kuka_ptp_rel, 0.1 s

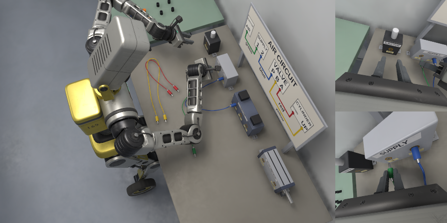R joints 54 4 -66 84 -154 71 77, 538 100 57, 57 32 -76, -2 -91 -40, 14. L joints 93 70 -106 129 -148 58 77, 489 259 137, 77 -3 -64, -3 -100 0, 30. Torso joints 423. Base. Camera 102 -599 1364, 11 39 -91, 94 -35 -4

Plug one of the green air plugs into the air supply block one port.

R: PTP_REL {A1 -0.05, A2 -0.01, A3 0.05, A4 0.00, A5 -0.04, A6 0.01, A7 -0.04}
R: GRIP(0.1)
